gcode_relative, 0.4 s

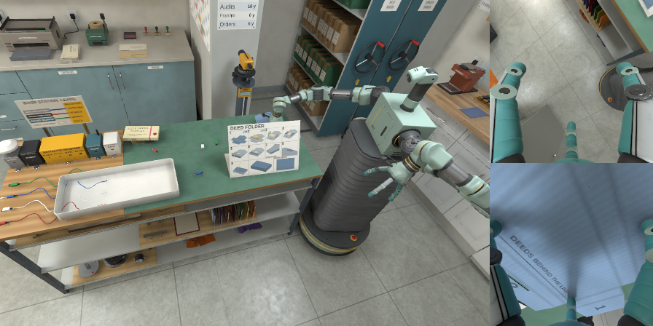R 588 -291 -1, -1 0 -100, -81 -59 1, 142, tips 0 -104 131, 90 53 132, -89 51 133. L 272 416 339, 41 4 -91, 18 -98 3, 142, tips 0 82 147, 71 -41 147, -71 -41 147. Base. Camera 923 1046 1162, -8 -66 -74, -100 2 10

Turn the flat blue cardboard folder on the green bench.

T1 G91 G1 X5.9 Y-22.9 Z-0.3 A0.1 B-0.2 C13.4 S142.1
T1 M100 (thumb) 0.0 0.2 0.9
T1 M100 (index) -1.2 0.4 0.1
T2 G91 G1 X0.5 Y0.3 Z-0.3
